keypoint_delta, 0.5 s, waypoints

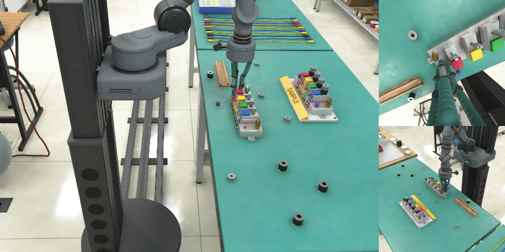R 196 714 1235, 0 100 -1, 29 -1 -96, 13. Base. Camera 759, 2 58 81, 100 -3 0

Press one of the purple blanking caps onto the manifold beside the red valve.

R500510500503500491497500509 B500500500
